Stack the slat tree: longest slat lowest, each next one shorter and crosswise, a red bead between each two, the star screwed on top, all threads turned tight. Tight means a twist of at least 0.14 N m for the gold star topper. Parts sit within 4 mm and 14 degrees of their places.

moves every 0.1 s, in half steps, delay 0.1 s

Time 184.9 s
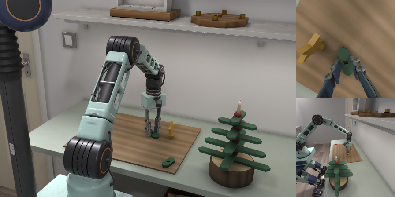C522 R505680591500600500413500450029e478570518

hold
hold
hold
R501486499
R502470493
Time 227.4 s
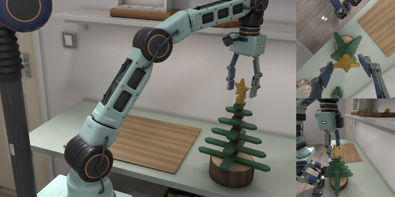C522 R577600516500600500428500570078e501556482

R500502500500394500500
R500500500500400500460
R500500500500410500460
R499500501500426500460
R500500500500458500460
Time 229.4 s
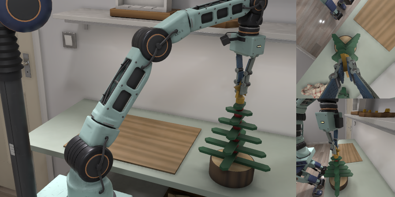C522 R577600516500600500465500594009e500556483

R500500497500604500500
R501500499499604501500
R501500499499604501500
R500500497500604500500
R500500497500604500500
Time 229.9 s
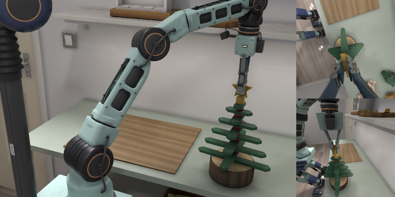C522 R577600517500600500559500581009e498557486

R500500497500594503540
R500500497499548501540
R500500497500498500540
R499500501500458500540
R500502500500432500540
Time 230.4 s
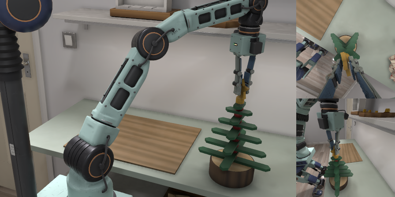C522 R577600516500600500590500545028e498557487

R500500500500412500536
R500498497500396500500
R500500500500390500500
R500500500500390500500
R500500500500390500500
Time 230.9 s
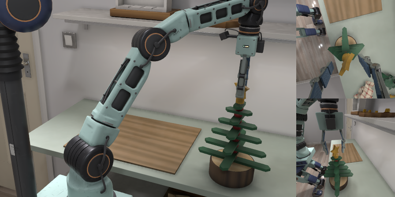C522 R577600516500600500526500597078e499556485

R501500499501388499500
R501500501500390500500
R501500501500390500500
R501500501500390500500
R500500500500392500500
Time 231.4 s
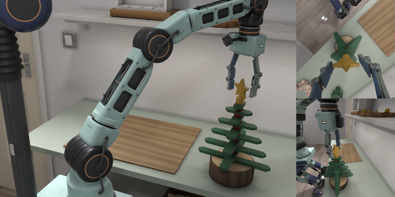C522 R577600516500600500422500562078e501556481

R500500500500396500500
R500502500500400500460
R500500500501410499460
R500500500501426499460
R500500500500458500460
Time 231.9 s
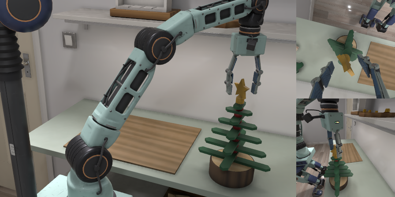C522 R577600516500600500403500475064e502556479

R500500500500494500460
R500500500500542500460
R500498500500584500470
R500500500500602500500
R500500500500602500500
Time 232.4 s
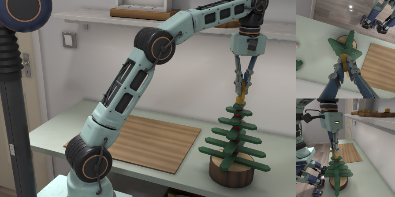C522 R577600516500600500400500505010e501556480

R501500501499604501500
R501500501499604501500
R503500500500604500500
R501500499500602500500
R501500499500604500500
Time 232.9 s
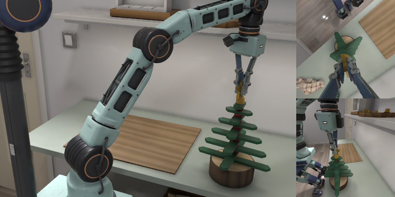C522 R577600516500600500448500586009e500556482

R501500499500604500500
R501500499500604500500e493502518
R501500499499604501500
R501500499499604501500
R501500496500604500500
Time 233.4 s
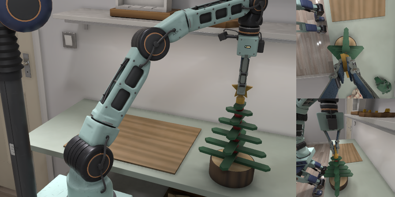C522 R577600517500600500543500590009e499557486

R500500497500602500500
R500500497499596501540
R500500497499550501540
R500500497499496499540
R499500499500456500540
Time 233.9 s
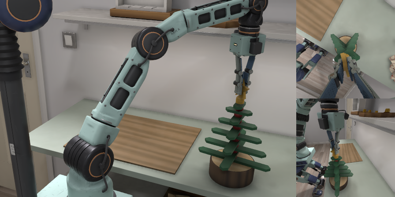C522 R577600516500600500591500542022e498557488

R500500500500432500540
R501500499500412500536
R500500500500398500500
R500500500500392500500
R500500500500388500500
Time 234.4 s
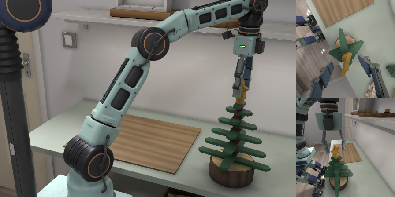C522 R577600516500600500536500593078e499557485

R501500499501390499500
R500500500501390499500
R500500500500390500500
R501500501500390500500
R501500501500390500500
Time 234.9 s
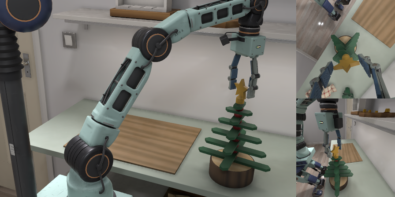C522 R577600516500600500437500578078e501556482

R500500500499390499500
R500500500501392499500
R500500500501398499460
R500500500500410500460
R500500503500428500460
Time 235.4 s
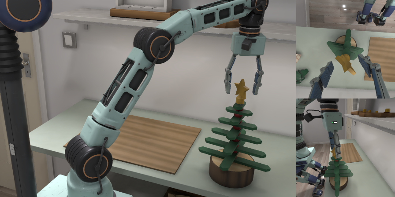C522 R577600516500600500401500489070e502556479

R501500501500456500460
R500500497500486500460
R500500500500498500463
hold
hold
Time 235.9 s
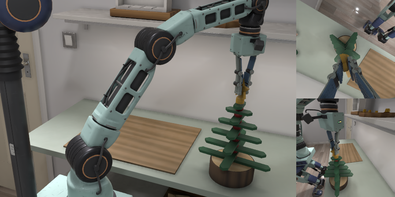C522 R577600516500600500407500463010e502556479

R500500500500544500500
R500500500500588500500
R500500500500604500500
R500500500500604500500
R500500500499604501500
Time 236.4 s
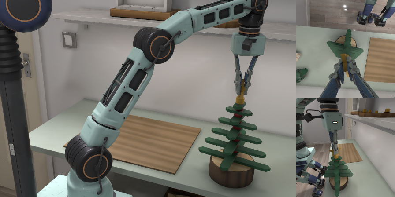C522 R577600516500600500403500524009e501556481

R503500500499604501500
R501500499500602500500
R501500499500604500500
R501500499499604501500
R501500499499604501500
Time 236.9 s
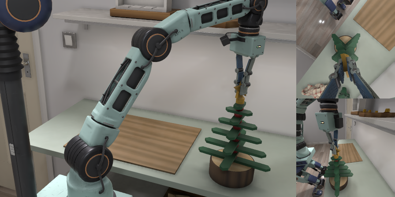C522 R577600516500600500466500594009e500556483

R500500497500604500500
R500500497500602500500
R501500499499606501500
R501500499499604501500
R500500497499604501500
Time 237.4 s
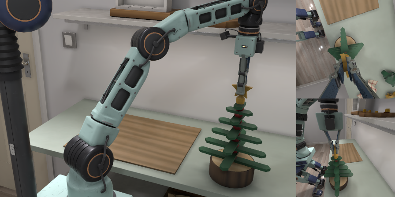C522 R577600517500600500560500580009e499557486

R500500497500594500540
R500500497500548500540
R499500499501496501540
R500502500500456500540
R500500500500432500540
